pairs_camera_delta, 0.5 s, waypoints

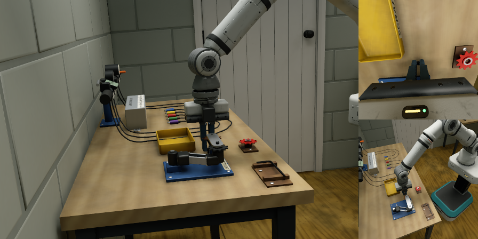R 77 71 1036, 6 97 24, 99 -8 8, 7. Camera 352, -7 -97 -25

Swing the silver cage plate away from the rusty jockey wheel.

position x=+0 y=+0 z=-1 rotation rx=+0.1 ry=+0.2 rz=+0.0 grip=+15
